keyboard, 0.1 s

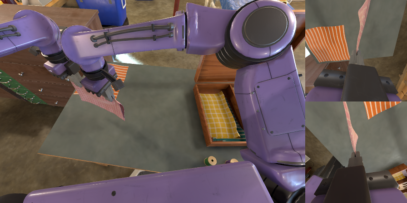R -159 385 266, 0 100 0, 45 0 89, 2. L -293 384 333, 0 100 0, -45 0 -89, 2. Base. Camera 583, 0 84 54, 100 0 0

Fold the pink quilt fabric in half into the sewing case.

B 0 0 -3.2
